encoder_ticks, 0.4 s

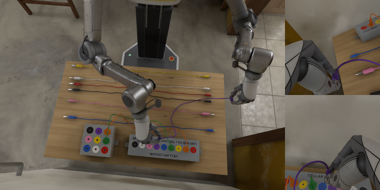R joints 47 13 -43 88 18 -66 82, 737 79 184, 9 56 -82, 99 -16 0, 0, tips 16 38 135, 17 60 136, 7 48 68, -11 47 60. L joints -2 39 5 128 34 -83 33, 512 426 137, 3 -17 -99, -98 -18 0, 2, tips 16 -37 135, 17 -64 136, 7 -48 70, -11 -46 62. Torso joints 831. Base. Camera 829 27 1045, -31 -4 -95, -10 99 -1
2577,2193,1556,3050,2256,1298,2977,0,16,38,135,17,60,136,7,48,68,-11,47,60,2026,2491,2104,3499,2438,1107,2421,2,16,-37,135,17,-64,136,7,-48,70,-11,-46,62,831,0,0,2048

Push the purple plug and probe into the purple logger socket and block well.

2568,2170,1531,2919,2235,1425,2970,0,18,55,130,20,43,130,7,48,68,-11,47,60,2025,2491,2104,3499,2439,1108,2420,0,17,-45,132,18,-56,133,7,-48,70,-11,-46,61,832,0,0,2048
